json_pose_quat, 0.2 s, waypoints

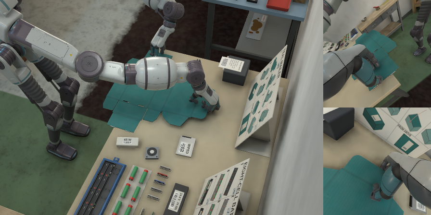R 946 -43 833, -32 -1 -95, 95 -2 -32, 29, tips 24 24 133, 25 92 135, 9 54 93. L 635 214 843, 0 -1 -100, 19 98 -1, 35, tips 22 -31 153, 30 -86 154, 6 -86 155. Base. Camera 1212 -1197 2352, -23 57 -79, 94 34 -3
{"right": {"position": [0.946, -0.043, 0.833], "rotation": [0.111, -0.703, -0.693, 0.118], "gripper": 0.029, "thumb": [0.024, 0.024, 0.133], "index": [0.025, 0.092, 0.135], "middle": [0.009, 0.054, 0.093]}, "left": {"position": [0.635, 0.214, 0.843], "rotation": [0.001, 0.098, 0.995, -0.006], "gripper": 0.035, "thumb": [0.022, -0.031, 0.153], "index": [0.030, -0.086, 0.154], "middle": [0.006, -0.086, 0.155]}, "base": [0.000, 0.000, 0.000]}

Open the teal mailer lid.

{"right": {"position": [0.944, -0.043, 0.854], "rotation": [0.105, -0.707, -0.691, 0.105], "thumb": [0.024, 0.024, 0.134], "index": [0.024, 0.091, 0.135], "middle": [0.009, 0.055, 0.093]}, "left": {"position": [0.635, 0.214, 0.829], "rotation": [0.003, 0.097, 0.995, 0.000], "gripper": 0.036, "thumb": [0.022, -0.029, 0.153], "middle": [0.006, -0.086, 0.154]}}
